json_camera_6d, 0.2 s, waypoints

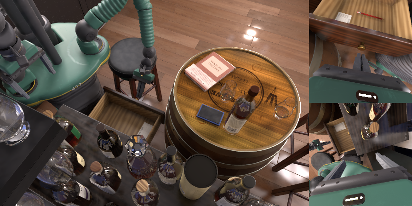R -397 -71 783, 4 50 86, -53 74 -41, 110. L -87 -45 1323, -23 86 45, -89 -37 26, 3. Base. Camera 1172, -4 -50 -86
{"right": {"position": [-0.397, -0.071, 0.783], "rotation": [0.844, 0.447, -0.295, -0.534, 0.741, -0.407], "gripper": 0.110}, "left": {"position": [-0.087, -0.045, 1.323], "rotation": [-0.389, 0.347, -0.854, -0.893, -0.370, 0.256], "gripper": 0.003}, "base": [0.000, 0.000, 0.000]}

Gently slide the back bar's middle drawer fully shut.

{"right": {"position": [-0.397, -0.071, 0.783], "rotation": [0.844, 0.447, -0.295, -0.534, 0.741, -0.407], "gripper": 0.110}, "left": {"position": [-0.088, -0.044, 1.322], "rotation": [-0.388, 0.348, -0.853, -0.893, -0.370, 0.256], "gripper": 0.007}, "base": [0.000, 0.000, 0.000]}
